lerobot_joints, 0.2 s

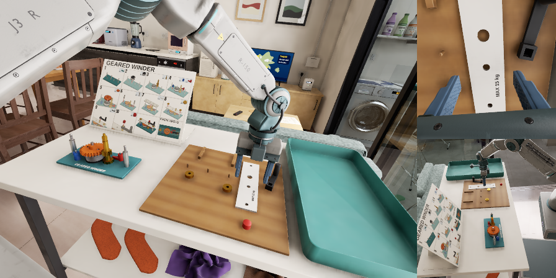R joints 12 51 -25 82 25 52 -55, 591 -274 58, 0 0 -100, 18 -98 0, 69. Torso joints 525. Camera 100 -329 406, 82 33 -46, 42 -90 10
{"j1.pos": 11.7, "j2.pos": 50.8, "j3.pos": -25.2, "j4.pos": 82.5, "j5.pos": 24.8, "j6.pos": 52.4, "j7.pos": -54.6, "grip.pos": 63, "t1.pos": 524.6}

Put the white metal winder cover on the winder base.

{"j1.pos": 12.2, "j2.pos": 52.4, "j3.pos": -24.3, "j4.pos": 82.9, "j5.pos": 25.4, "j6.pos": 50.2, "j7.pos": -55.0, "grip.pos": 63, "t1.pos": 524.6}
